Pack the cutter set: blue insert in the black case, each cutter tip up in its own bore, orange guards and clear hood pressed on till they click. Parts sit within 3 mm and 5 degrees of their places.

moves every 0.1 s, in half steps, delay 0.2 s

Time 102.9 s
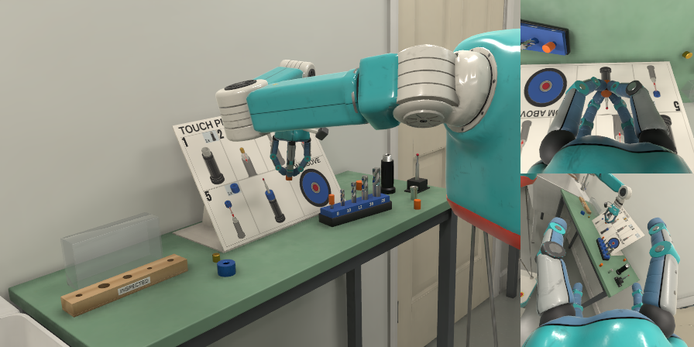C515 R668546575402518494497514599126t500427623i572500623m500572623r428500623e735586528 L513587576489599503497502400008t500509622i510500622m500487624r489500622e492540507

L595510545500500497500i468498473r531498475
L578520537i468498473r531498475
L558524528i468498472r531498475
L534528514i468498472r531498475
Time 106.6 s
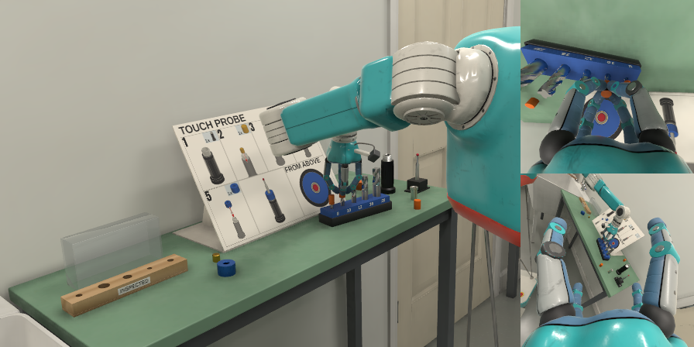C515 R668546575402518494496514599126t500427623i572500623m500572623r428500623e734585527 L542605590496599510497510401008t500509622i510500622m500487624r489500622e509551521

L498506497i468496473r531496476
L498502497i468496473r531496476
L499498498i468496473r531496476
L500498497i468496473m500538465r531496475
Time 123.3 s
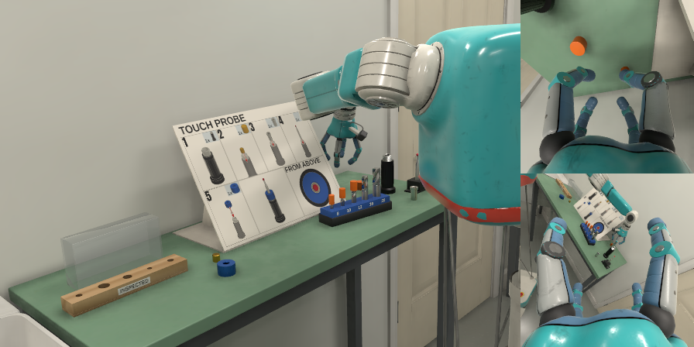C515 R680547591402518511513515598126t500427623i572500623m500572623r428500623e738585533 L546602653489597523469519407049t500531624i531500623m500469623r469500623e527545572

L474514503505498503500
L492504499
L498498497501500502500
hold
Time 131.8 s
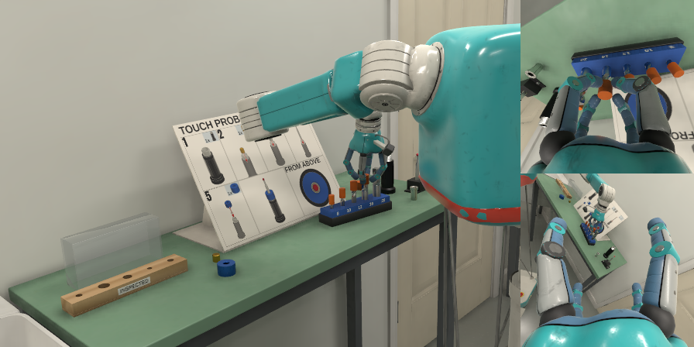C515 R680546591402518511513514598126t500427623i572500623m500572623r428500623e738585533 L557600600495598519463516408033t500521622i521500622m500474623r477500622e497550552

hold
Lm500502500r499500500
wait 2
L500496500
L500492500
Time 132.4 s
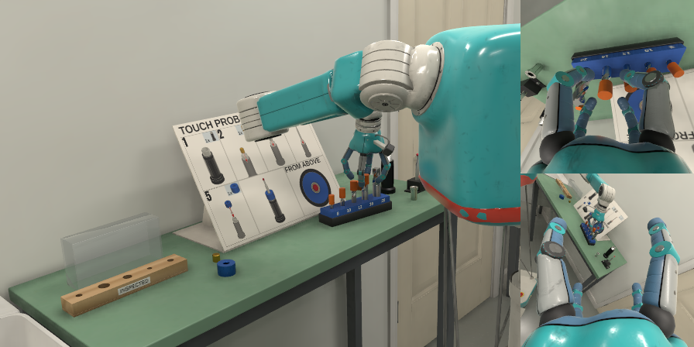C515 R680546591402518511513514598126t500427623i572500623m500572623r428500623e738585533 L557600600495598519463516408051t500532623i532500623m500467623r468500623e497550552

L502488499
L500476497
L500462500500504500500e497476505
L500450513503510500500e497466510
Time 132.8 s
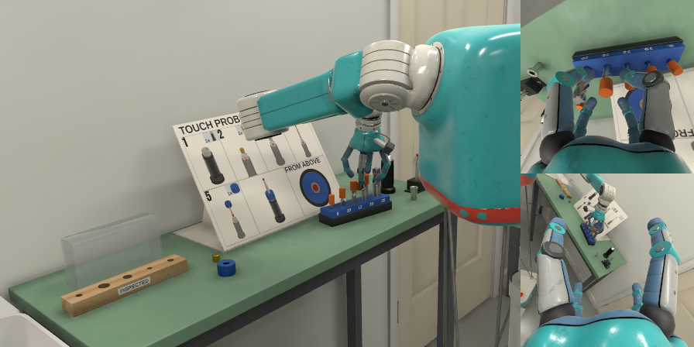C515 R680546591402518511513514598126t500427623i572500623m500572623r428500623e738585533 L557598600495598519463516408051t500532623i532500623m500467623r468500623e498550553

L502446532504516502500
L502456557505520503500
L502470580505526503500
L501492591505530503500
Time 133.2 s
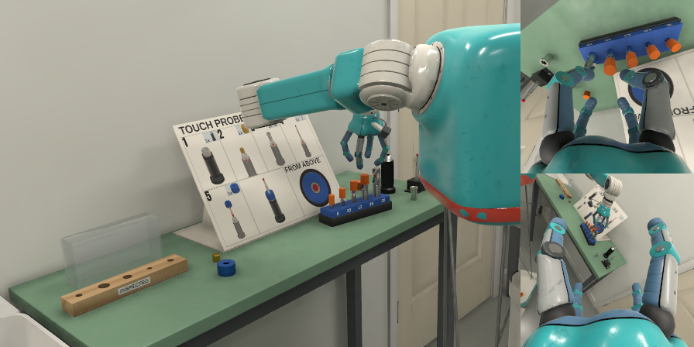C515 R680546591402518511513514598126t500427623i572500623m500572623r428500623e738585533 L557588605496598521455517412051t500532623i532500623m500467623r468500623e498544555

L500508597508534504500
L502524596510534503500
L505536593510534503500
L509548588511534501500
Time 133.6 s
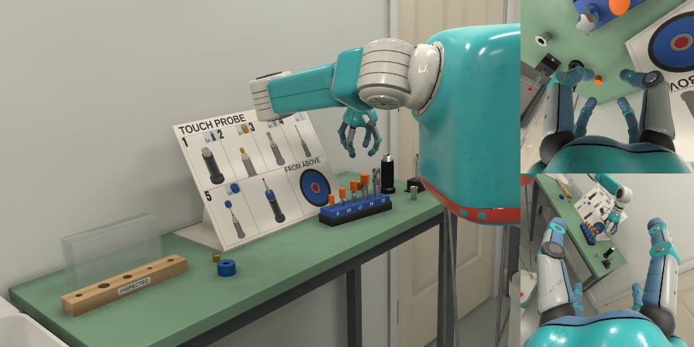C515 R680547591402518511513514598126t500427623i572500623m500572623r428500623e738585533 L557588625499597526436519426051t500532623i532500623m500467623r468500623e504541561

L512556580510534500500
L513566564508530501500
L514568550508524501500
L512558528506516501500
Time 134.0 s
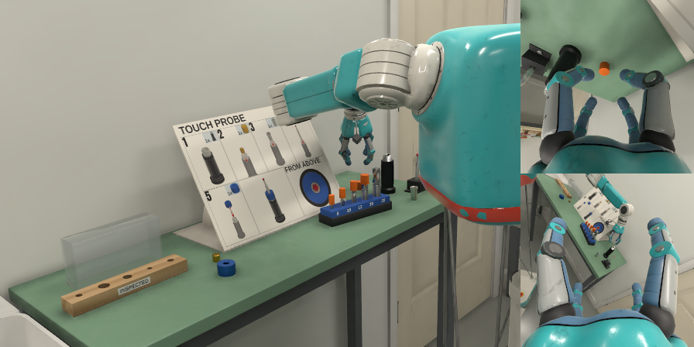C515 R680547591402518511513514598126t500427623i572500623m500572623r428500623e738585533 L559599644506595530419523445051t500532623i532500623m500467623r468500623e514545567

L507538512504510499500
L502518503
L502504499
L500498497500500500500
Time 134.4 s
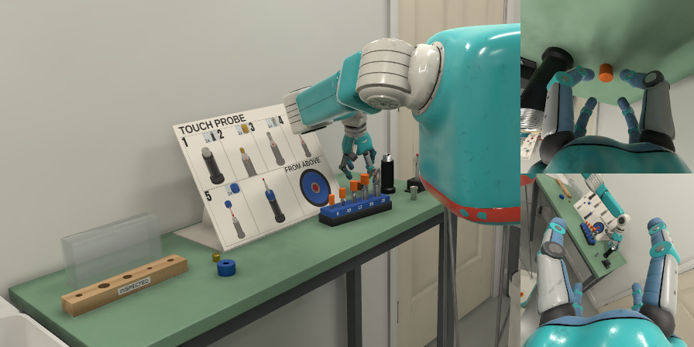C515 R680547591402518511513514598126t500427623i572500623m500572623r428500623e738585533 L561610650510594533414524456051t500532623i532500623m500467623r468500623e522551569

L500498497
Lt500496500i496500500m500505500r504500500
L502506499t500495500i495500500r505500500
L503512500t500495500i495500500m500505500r505500500
L501520502t500495500i495500500m500505500r505500500
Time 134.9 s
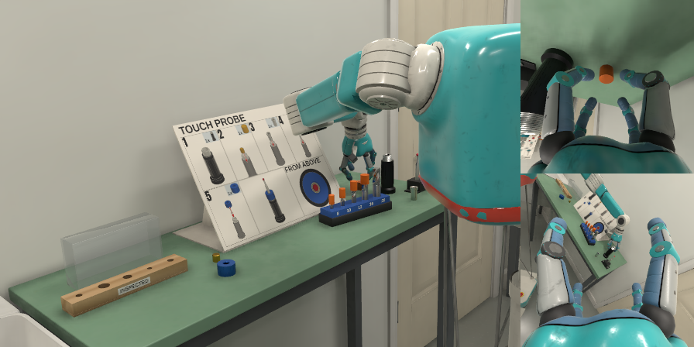C515 R680546591402518511513514598126t500427623i572500623m500572623r428500623e738585533 L561611649510594533414524456050t500532623i532500623m500468623r468500623e522551569

L500524503t500495500i495500500m500505500r505500500
L501524502t500495500i495500500m500505500r505500500
L501518502t500495500i495500500m500505500r505500500
L501510502t500495500i495500500m500505500r505500500
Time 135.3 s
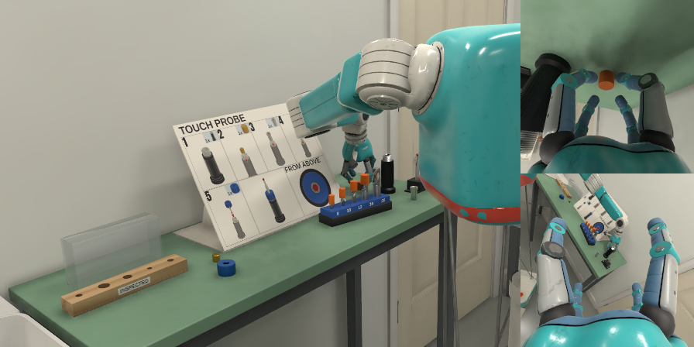C515 R680546591402518511513514598126t500427623i572500623m500572623r428500623e738585533 L561615650510594533414524456038t500525623i526500623m500474623r474500623e524553569

L500504500t500495500i495500500m500505500r505500500
L502500499t500495500i495500500m500506500r505500500
Lt500495500i495500500m500506500r506500500
Lt500501500i495500500m500501500r501500500
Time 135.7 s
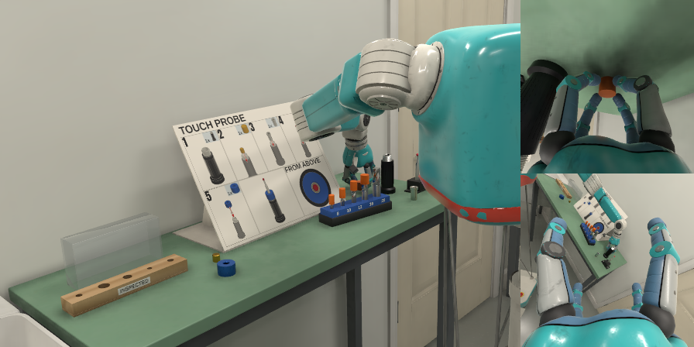C515 R680547591402518511513514598126t500427623i572500623m500572623r428500623e738585533 L562619651510594533414524456026t500519623i521500623m500479623r479500623e526555569

Lt500501500
Lt500489495i486500493m500517492r516500492
Lt500479489i474500483m500529482r529500483
Lt500480489i473500482m500529482r529500482
